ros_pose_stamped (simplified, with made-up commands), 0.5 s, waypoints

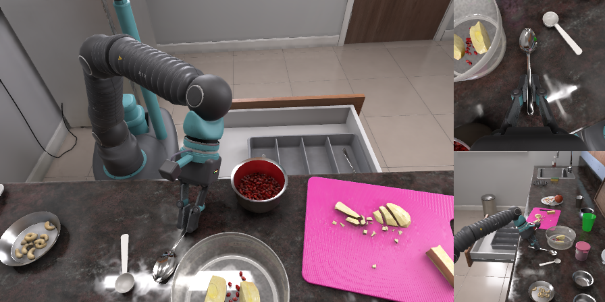R 650 257 814, 50 -34 -80, -57 -82 -1, 8. Camera 954 300 1315, -68 9 -73, 20 98 -6
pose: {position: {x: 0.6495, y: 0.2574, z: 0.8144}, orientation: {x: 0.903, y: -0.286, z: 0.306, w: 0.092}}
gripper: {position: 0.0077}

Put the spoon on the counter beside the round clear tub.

pose: {position: {x: 0.6496, y: 0.2581, z: 0.8123}, orientation: {x: 0.903, y: -0.286, z: 0.307, w: 0.093}}
gripper: {position: 0.0319}
